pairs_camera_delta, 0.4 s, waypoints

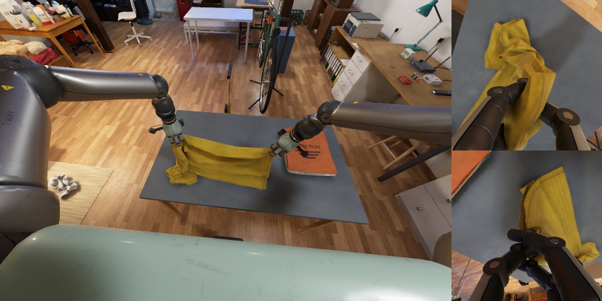R 241 -2 753, -28 38 88, -60 65 -47, 0, tips 0 8 140, 23 -15 138, 0 22 152, -23 -14 139. L -240 -47 778, 0 56 83, -33 -78 53, 0, tips 0 1 141, 23 14 139, 0 -14 151, -23 13 140. Base. Head 5 55. Camera 835, 0 -57 -82

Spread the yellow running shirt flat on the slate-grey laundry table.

R: position x=+3 y=+6 z=+58 rotation rx=-0.9 ry=+1.1 rz=-1.1 thumb thumb_x=+0 thumb_y=+16 thumb_z=-14 index index_x=+0 index_y=+0 index_z=+0 middle middle_x=+0 middle_y=-36 middle_z=-15 ring ring_x=+0 ring_y=+0 ring_z=+0 | L: position x=+4 y=+5 z=+58 rotation rx=+0.6 ry=+0.9 rz=-1.7 thumb thumb_x=+0 thumb_y=-20 thumb_z=-14 index index_x=+0 index_y=+0 index_z=+0 middle middle_x=+0 middle_y=+31 middle_z=-14 ring ring_x=+0 ring_y=+2 ring_z=-2 | base forward=+0 left=+0 turn_left=+0.0
